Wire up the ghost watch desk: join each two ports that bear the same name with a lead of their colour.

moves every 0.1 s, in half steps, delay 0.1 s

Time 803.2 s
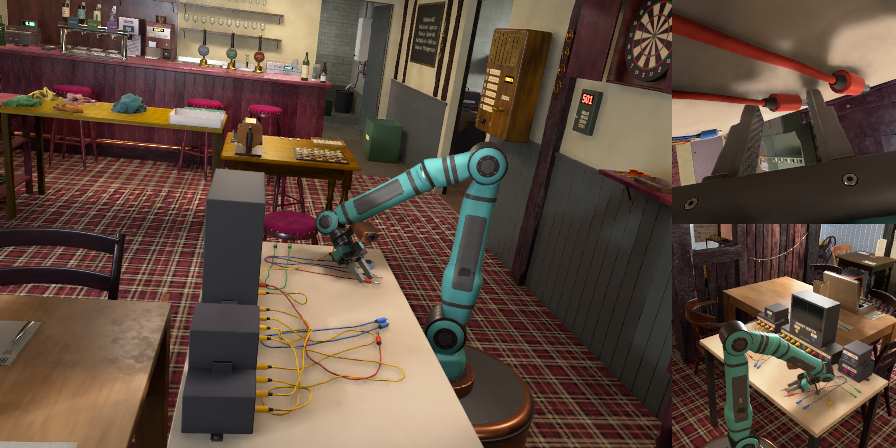C519 R547696676559558444569500572036

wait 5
R502500498
hold
hold
R502498500
hold
hold
R502498500500500500464
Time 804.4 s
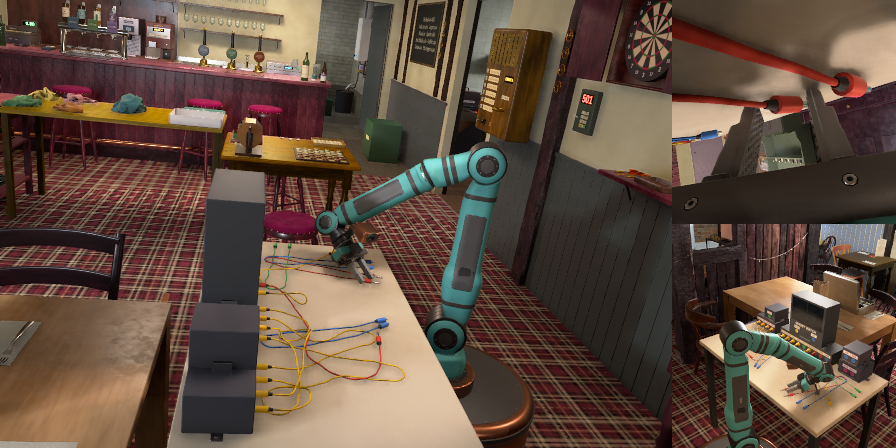C519 R547696676559558444569500573036

hold
hold
hold
hold
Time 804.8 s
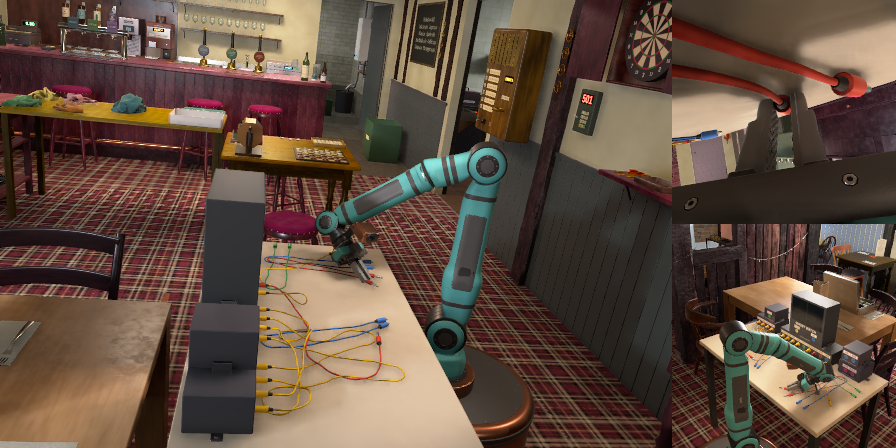C519 R547696676559558444569500573012

hold
R500478498502504502500
R493456495505510503500
R481432490508520509500
R468422484511530512500
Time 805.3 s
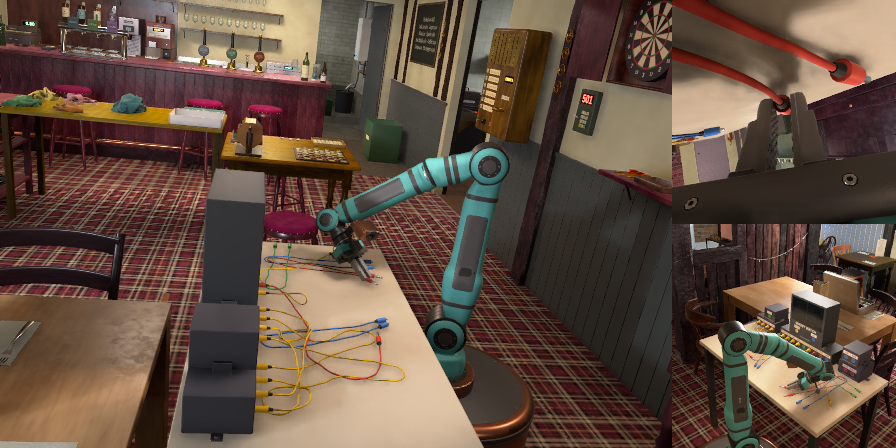C519 R547694675558559444570500571012

R456430477513540512500
R447444474510548510500
R443464471508552507500
R441480472503554503500
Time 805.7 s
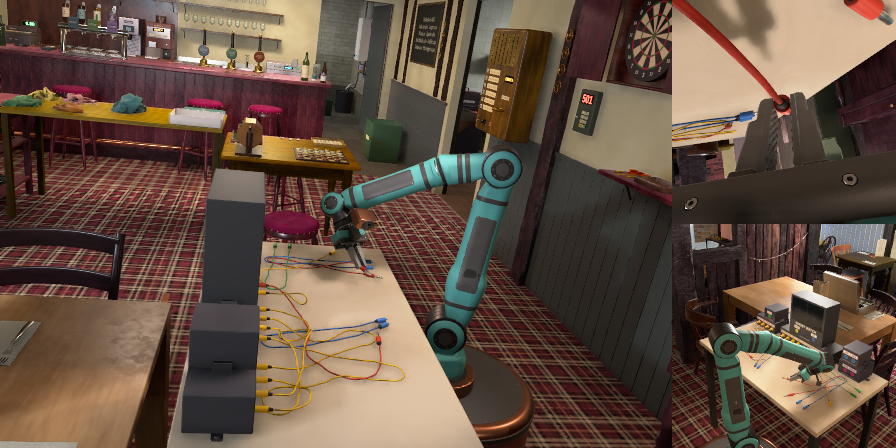C519 R541684673545565439581499558012

R439490472500554502500
R439496474500554502500
R439498474500554502500
R439498474500556502500
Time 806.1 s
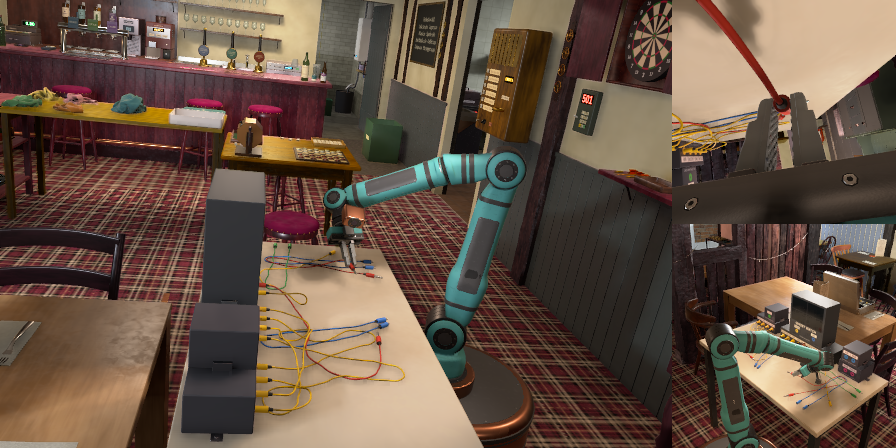C519 R531682668523567429595499531012

R437498475500556500500
R437498475500556500500
R437500475500556500500
R439500474500556502500
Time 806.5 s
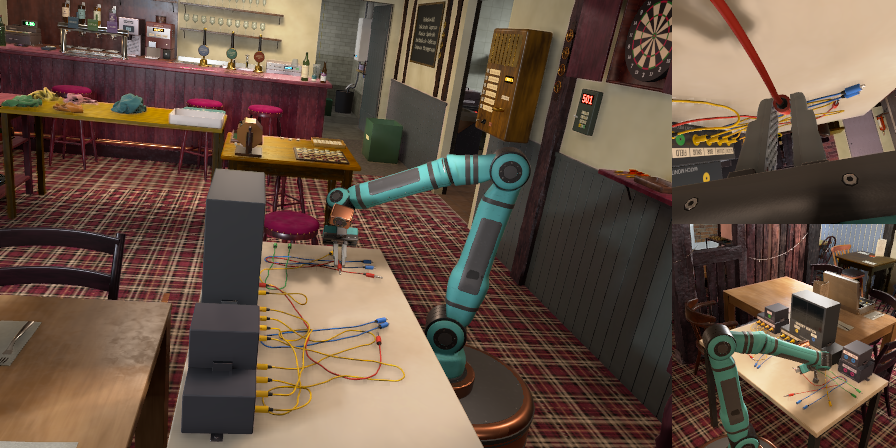C519 R523682665505567426600499507012

R439500474498554502500
R439498474498554502500
R437498475500554502500
R437498475500556502500
